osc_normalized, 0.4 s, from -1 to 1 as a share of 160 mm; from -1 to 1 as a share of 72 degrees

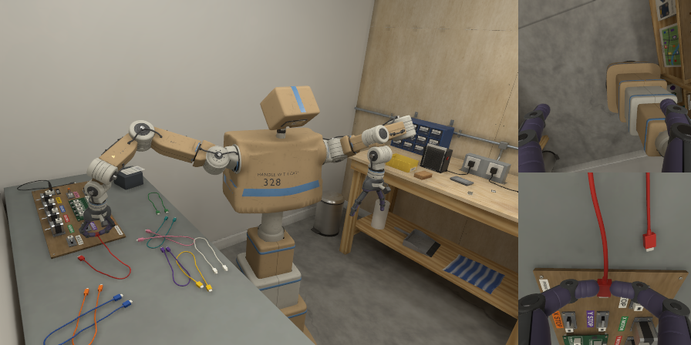R -8 -739 63, -22 -13 -97, 28 -96 7, 10, tips 0 -14 129, 0 13 130. L 314 262 193, 0 0 -100, 0 -100 0, 126, tips 0 75 146, 0 -74 147. Base. Camera 1221 -619 814, -85 37 -38, 38 92 6

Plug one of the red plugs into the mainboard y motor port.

[-0.051, -0.166, 0.575, -0.019, -0.216, -0.206, 1.00, 0.000, 0.000, 0.000, 0.000, 0.000, 0.000, -0.002, 0.001, 0.001, 0.000, 0.000, 0.000, -1.00, 0.000, 0.000, 0.000, 0.000, 0.000, 0.000, 0.000, 0.000, 0.000]
